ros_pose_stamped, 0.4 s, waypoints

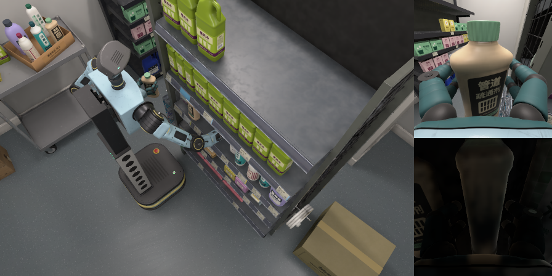R 698 -449 101, 94 -34 -1, -34 -94 0, 49, tips 19 -31 130, 19 33 131, -19 34 131, -19 -32 131. L 287 197 135, 94 35 0, 35 -94 -1, 79, tips 19 48 131, 19 -47 131, -19 -47 131, -19 47 131. Base. Camera -176 -1018 1655, 28 39 -88, 77 -63 -3
right_pose: {position: {x: 0.6979, y: -0.4489, z: 0.1010}, orientation: {x: 0.699, y: -0.124, z: 0.694, w: 0.122}}
right_gripper: {position: 0.0488}
right_thumb: {thumb_x: 0.0188, thumb_y: -0.0315, thumb_z: 0.1303}
right_index: {index_x: 0.0186, index_y: 0.0335, index_z: 0.1308}
right_middle: {middle_x: -0.0186, middle_y: 0.0335, middle_z: 0.1309}
right_ring: {ring_x: -0.0186, ring_y: -0.0316, ring_z: 0.1308}
left_pose: {position: {x: 0.2869, y: 0.1974, z: 0.1352}, orientation: {x: -0.697, y: -0.122, z: -0.695, w: 0.126}}
left_gripper: {position: 0.0788}
left_thumb: {thumb_x: 0.0186, thumb_y: 0.0477, thumb_z: 0.1308}
left_index: {index_x: 0.0186, index_y: -0.0473, index_z: 0.1313}
left_middle: {middle_x: -0.0186, middle_y: -0.0472, middle_z: 0.1314}
left_ring: {ring_x: -0.0186, ring_y: 0.0474, ring_z: 0.1312}
base: {forward: 0.0000, left: 0.0000, turn_left: 0.000}

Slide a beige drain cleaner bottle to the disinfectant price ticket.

right_pose: {position: {x: 0.5741, y: -0.3768, z: 0.1043}, orientation: {x: 0.706, y: 0.025, z: 0.707, w: -0.026}}
right_gripper: {position: 0.0341}
right_thumb: {thumb_x: 0.0188, thumb_y: -0.0090, thumb_z: 0.1239}
right_index: {index_x: 0.0186, index_y: -0.0020, index_z: 0.1183}
right_middle: {middle_x: -0.0186, middle_y: -0.0029, middle_z: 0.1182}
right_ring: {ring_x: -0.0186, ring_y: 0.0018, ring_z: 0.1190}
left_pose: {position: {x: 0.2865, y: 0.1975, z: 0.1361}, orientation: {x: -0.697, y: -0.122, z: -0.695, w: 0.126}}
left_gripper: {position: 0.0639}
left_thumb: {thumb_x: 0.0187, thumb_y: 0.0203, thumb_z: 0.1281}
left_index: {index_x: 0.0156, index_y: -0.0083, index_z: 0.1253}
left_middle: {middle_x: -0.0216, middle_y: -0.0082, middle_z: 0.1254}
left_ring: {ring_x: -0.0216, ring_y: 0.0104, ring_z: 0.1252}
base: {forward: 0.0000, left: -0.0001, turn_left: 0.000}
